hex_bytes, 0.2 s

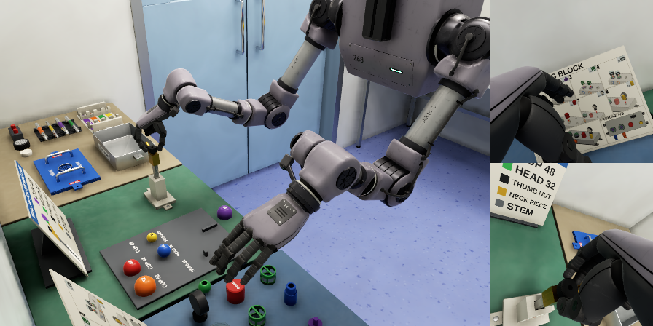R -289 624 1152, 0 100 1, -100 0 5, 26, tips 15 27 124, 22 68 125, 5 68 125, -12 43 56, -28 40 51. L -10 533 578, -40 92 2, 68 28 67, 96, tips 15 12 123, 26 -105 124, 5 -106 125, -16 -106 122, -40 -102 103. Base. Camera 819, -1 51 86, 100 1 0

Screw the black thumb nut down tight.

7F57F28097F480D2AFB578008008008008008008008008007FE7F78188007F480C800800800800800800000800800800800800800800800800800800800800800800800800800
